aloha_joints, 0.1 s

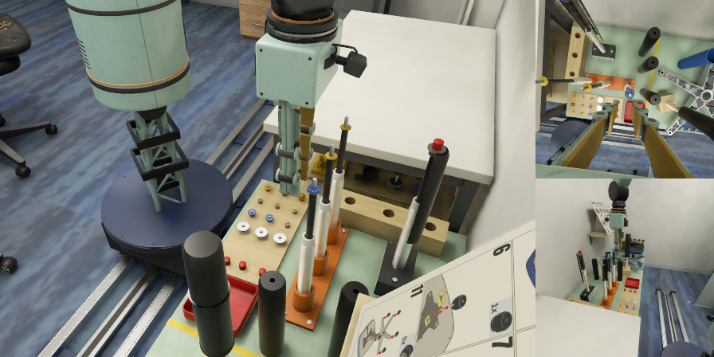R joints 87 48 106 0 26 -36, 75 -758 358, 0 0 -100, -78 -63 0, 32. Torso joints 218. Base. Camera -212 -1197 799, 36 67 -65, 88 -48 0
[1.513, 0.833, 1.854, 0.004, 0.450, -0.623, 0.18, 0.218, 0.000, 0.000, 0.000]

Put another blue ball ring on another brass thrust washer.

[1.507, 0.850, 1.932, 0.000, 0.359, -0.614, 0.18, 0.218, 0.000, 0.000, 0.000]
